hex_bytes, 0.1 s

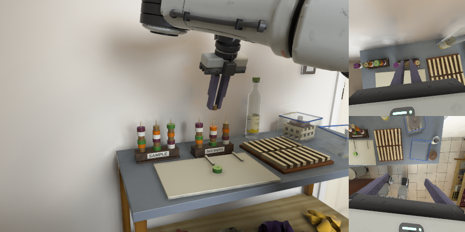R 520 44 651, 0 100 0, 99 0 14, 128. L 127 176 784, -11 94 33, 95 0 32, 17. Base. Camera 343, 0 26 96, 100 1 0

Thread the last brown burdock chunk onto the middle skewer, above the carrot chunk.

8008008008008008000007F4802824800800800E3F800800800
